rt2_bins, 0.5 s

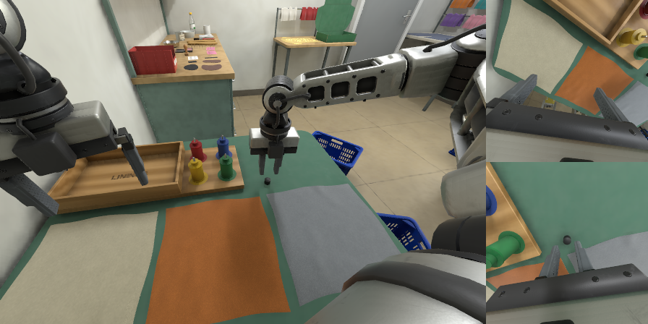R 400 -272 56, 0 0 -100, -41 -91 0, 29. L 370 70 195, 0 0 -100, 0 -100 0, 110. Base. Head -28 42. Camera 114 -39 410, 66 -35 -67, -47 -88 0

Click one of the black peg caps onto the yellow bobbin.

0 128 128 119 128 128 128 187 128 128 128 128 128 128 0 128 128 128 128 128
